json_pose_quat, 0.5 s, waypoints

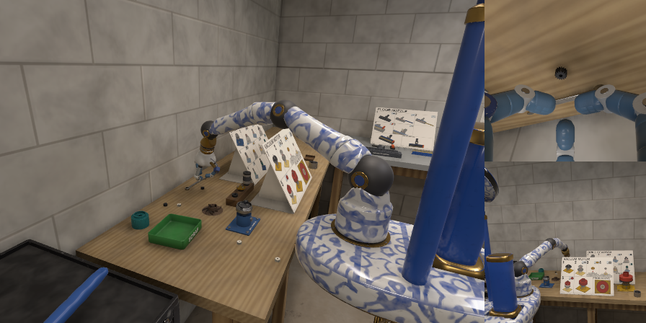R 724 -238 929, 29 -22 -93, 83 55 12, 21, tips 0 -19 132, 16 9 133, -16 10 133. Base. Camera 106 794 1416, 36 -87 -32, -92 -39 3
{"arm": {"position": [0.724, -0.238, 0.929], "rotation": [0.182, 0.475, 0.860, -0.028], "gripper": 0.021, "thumb": [0.000, -0.019, 0.132], "index": [0.016, 0.009, 0.133], "middle": [-0.016, 0.010, 0.133]}, "base": [0.000, 0.000, 0.000]}

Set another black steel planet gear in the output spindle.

{"arm": {"position": [0.731, -0.245, 0.900], "rotation": [0.157, 0.493, 0.855, -0.032], "thumb": [0.000, -0.018, 0.132]}}
